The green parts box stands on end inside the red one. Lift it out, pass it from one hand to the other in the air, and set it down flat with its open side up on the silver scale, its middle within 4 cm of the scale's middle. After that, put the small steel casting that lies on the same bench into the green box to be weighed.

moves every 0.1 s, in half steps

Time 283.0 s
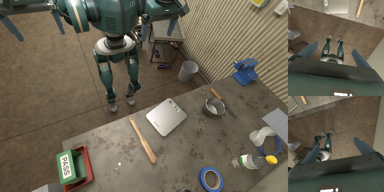C559 R427579348500600499410499457110e374548396 L525585371500600500410500457110e564546433

hold
R500504500 L500504500
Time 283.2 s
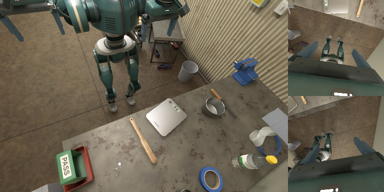C559 R427579348500600499410499457110e374548396 L525585371500600500410500457110e564546433

R500516500e500516500 L500516500e500516500
R500530500e500532500 L500532500e500532500
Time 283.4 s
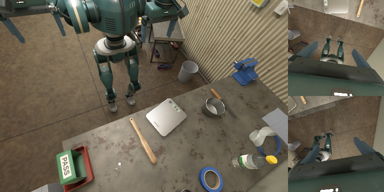C559 R427582348500600499410499457110e374549396 L525588371500600500410500457110e564547433

R500544500e500544500 L500544500e500542500
R500554500e496546499 L500552500e503546500
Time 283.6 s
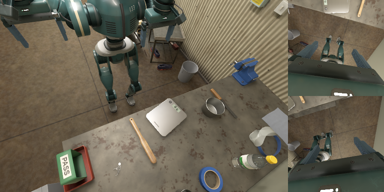C559 R427585348500600499410499457110e374553396 L525592371500600500410500457110e564552433

R500550500e498546499 L500548500e503544500
R500544500e500544500 L500544500e501544498
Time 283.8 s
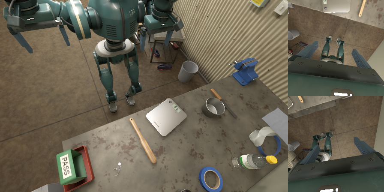C559 R427591348500600499410499457110e373558396 L525597371500600500410500457110e564556433

R500542500e500542500 L500544500e500544500
R500542500e500542500 L500542500e500542500
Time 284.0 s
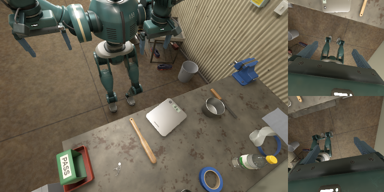C559 R427596348500600499410499457110e373563396 L525602371500600500410500457110e564561433

R500540500e500540500 L500540500e500540500
R500540500e500540500 L500538500e500540500
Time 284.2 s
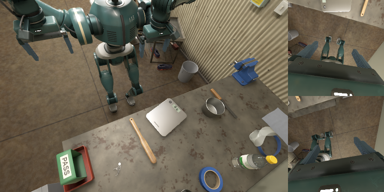C559 R427601348500600499410499457110e373567396 L525607371500600500410500457110e564565433

R500540500e500540500 L500540500e500540500
R500532500e503538500 L500532500e497538500
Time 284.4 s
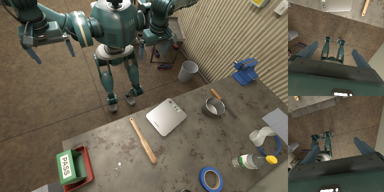C559 R427605348500600499410499457110e373572396 L525612371500600500410500457110e564570433

R500518500e506528502 L500520500e494528501
hold
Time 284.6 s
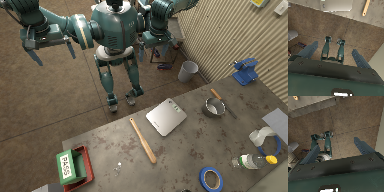C559 R427607348500600499410500457110e374575396 L525613371500600500410500457110e564573433

L500500500
hold
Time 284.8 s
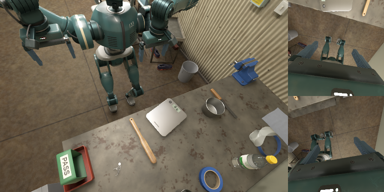C559 R427607348500600499410499457110e374575397 L525613371500600500410500457110e563573433

hold
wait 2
R497500498498502499500
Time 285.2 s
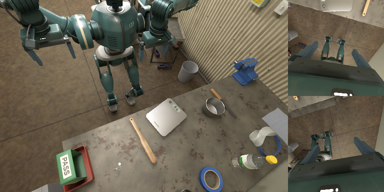C559 R427607348500600499410499457110e374575397 L525613371500600500410500457110e563573433

R491500496500504497500
R485500494499506494500
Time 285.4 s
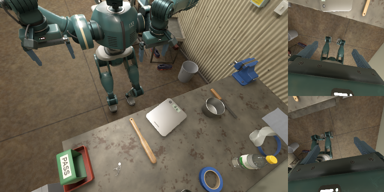C559 R426607347500600498409500458110e373576397 L525613371500600500410500457110e563573433

R477500491499508492500e482510511
R472500487496510489500e478512516
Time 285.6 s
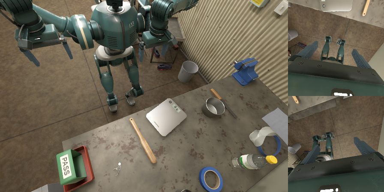C559 R424607346504600498408503461110e371577398 L525613371500600500410500457110e564573433

R468500486495514486500e475518517
R462502484496516485500e471526516
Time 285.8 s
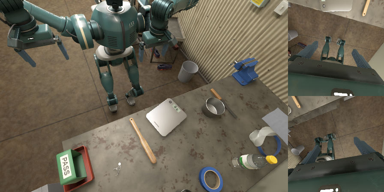C559 R420606345508600496406506465110e368579399 L525613371500600500410500457110e564573433

R457504481498516483500e468530516
R454508478497518480500e465536517
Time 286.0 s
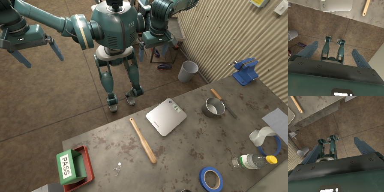C559 R416607343515599494405512471110e365582401 L525613371500600500410500457110e564573433

R451512476495520479500e465540517
R449518475497520478500e464546515
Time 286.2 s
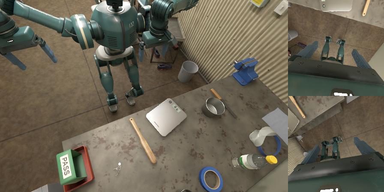C559 R410608340522597491404519478110e361586403 L525613371500600500410500457110e564573433

R452524474498518476500e464552511
R453530473499518474500e467556508
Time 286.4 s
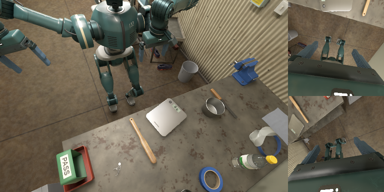C559 R406610338528595489405526483110e357592404 L525613371500600500410500457110e564573433

R458534469499518474500e470560503
R466540465499516474500e474564495
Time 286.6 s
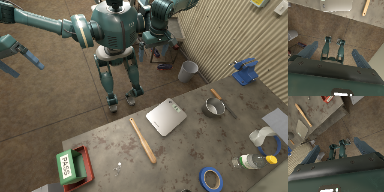C559 R400614334539591486408538490110e354598404 L525613371500600500410500457110e564573433

R476546462500514473500e478566489
R485550459502512474500e484566481
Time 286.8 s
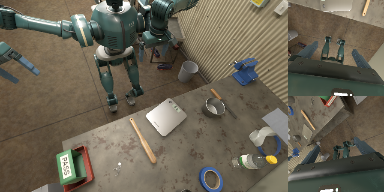C559 R397619330547587484412547495110e352606403 L525613371500600500410500457110e564573433

R495550456502510477500e491562476
R509552454502506477500e496560472
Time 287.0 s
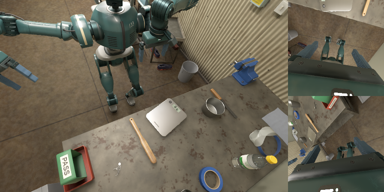C559 R396624326554582483416555499110e351613401 L525613371500600500410500457110e564573433

R523550452503504480500e503558462
R537548450503502482500e509554454
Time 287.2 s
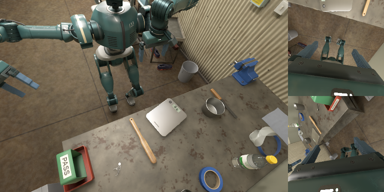C559 R398630321561578482421562500110e351619397 L525613371500600500410500457110e564573433

R548544449502500484500e515544449
R558536448500496487500
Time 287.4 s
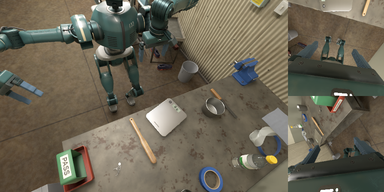C559 R402634317564575483424565501110e352624392 L525613371500600500410500457110e563574433

R565532449498496493500e527528443
R573526449497494498500e533516442 Le503498500
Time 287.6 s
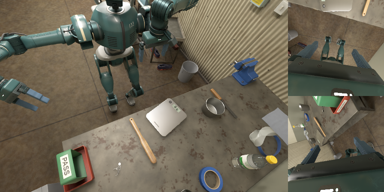C559 R410638310568572484427569499110e355627385 L525613371500600500410500457110e563573433

R577518450494494501500e537506443
R584510448489492504500e542492439 Le501500498
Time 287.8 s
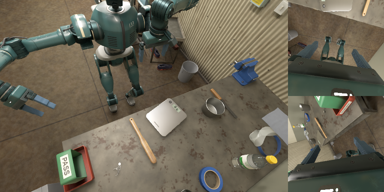C559 R417640305568571485427569497110e359628380 L525613371500600500410500457110e564573433

R581506451488492509500e543482445 Le500502500
R568500456486492512500e542476454
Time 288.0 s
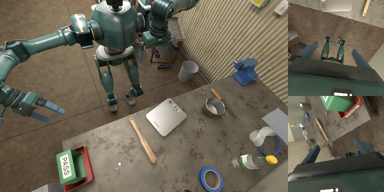C559 R424641300567572484426567493110e364626374 L525613371500600500410500457110e564573433

R561498455484492515500e541468461
R552498457480492517500e539464464
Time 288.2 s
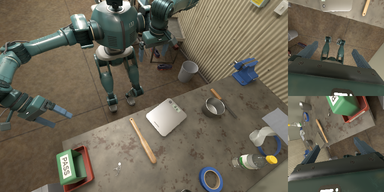C559 R433641294563576482422561485110e368623369 L525613371500600500410500457110e564573433

R539498454476494522500e537464470
R529500454475494524500e534458478
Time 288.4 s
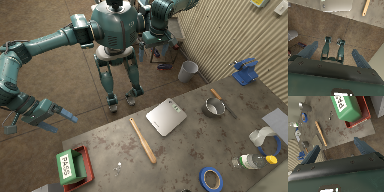C559 R438641289557579477418553478110e372619365 L525613371500600500410500457110e564573433

R518496456474494525500e532456484
R511490458474494525500e530458487
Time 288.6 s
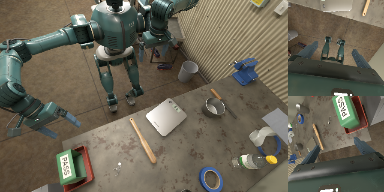C559 R440641286552581473415546473110e376614364 L525613371500600500410500457110e564574433

R505484459477494525500e530458490
R499480462478494523500e526462492
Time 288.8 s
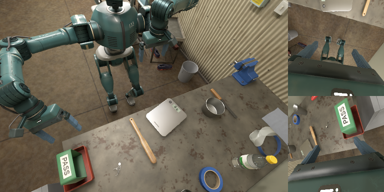C559 R441639280544583465412532466110e379610362 L525613371500600500410500457110e564574433

R493478465478496523500e522464497
R491478468480498520500e519464501
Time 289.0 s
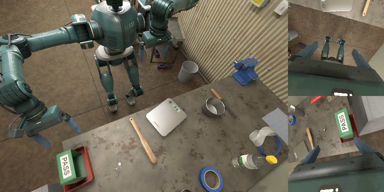C559 R440637277539583461410524463110e382606362 L525613371500600500410500457110e564573433

R490476473481498519500e516468502
R489476477482498517500e513472502
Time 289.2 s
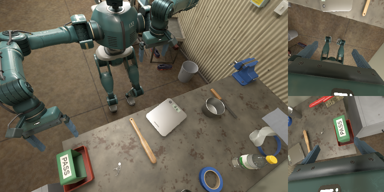C559 R439634273532583454409513460110e383602362 L525613371500600500410500457110e564573433

R489478482486500515500e510478503
R492482484490500510500e509484502
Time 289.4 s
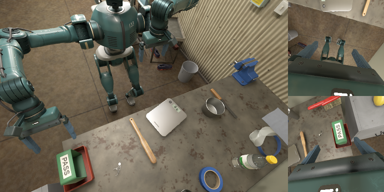C559 R438632271527582450409505459110e385600362 L525613371500600500410500457110e564573433

R494486488492500507500e506488502
R495492494495500506500e505490504
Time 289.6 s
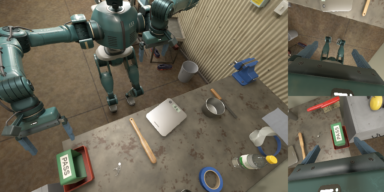C559 R437630270525581447409502459110e385599362 L525613371500600500410500457110e564573433

hold
R500500500
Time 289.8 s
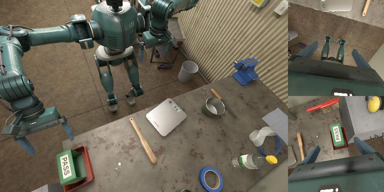C559 R437629270524581446409500459110e386598363 L525613371500600500410500457110e564574433

hold
hold
R500500500500500500475
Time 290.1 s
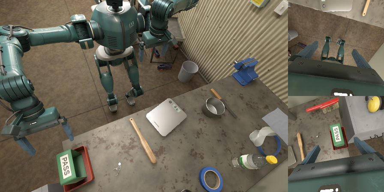C559 R437630270524581447409500459110e386598363 L525613371500600500410500457110e564574433

R496508505
R492516507500498500500e483518502
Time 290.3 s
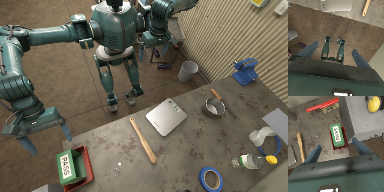C559 R437630270524581447409500459095e385598363 L525613371500600500410500457110e564574433

R491528506e480526500
R493538502
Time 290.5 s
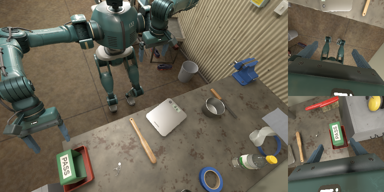C559 R436632271524581447409500459085e383601363 L525613371500600500410500457110e564573433

R499542494
R504542488
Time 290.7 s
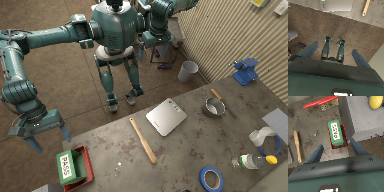C559 R435637270524581447409500458085e382603363 L525613371500600500410500457110e564573433

R506542485
R509538482500498500500
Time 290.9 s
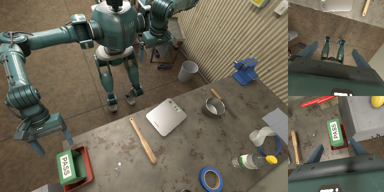C559 R436642269524581447409500458085e383604361 L525613371500600500410500457110e564573433

R510538480
R510538480
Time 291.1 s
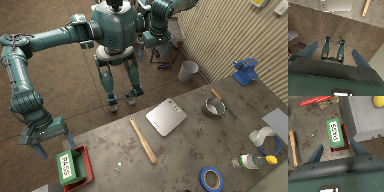C559 R437645267524581447409500458085e385606360 L525613371500600500410500457110e564573433

R511540476
R513542472
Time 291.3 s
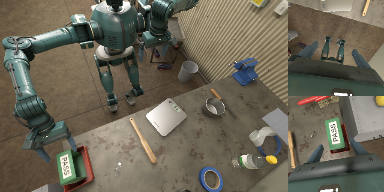C559 R438650264524581447409500458085e387607358 L525613371500600500410500457110e564573433

R514546471
R514544471
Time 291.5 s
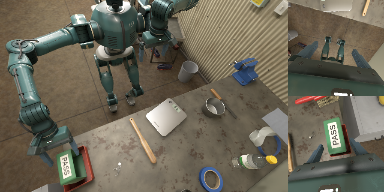C559 R440655261524581447409500458085e390609356 L525613371500600500410500457110e564573433

R511534476e527508487
R508522486
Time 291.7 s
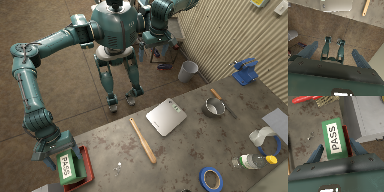C559 R441658259524581447409500458085e393611354 L525613371500600500410500457110e564573433

R502508494498500499500
hold
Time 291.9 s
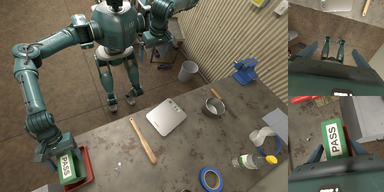C559 R441660258525581447409500458085e394611354 L525613371500600500410500457110e564574433

R500502500
R500502500500500500460
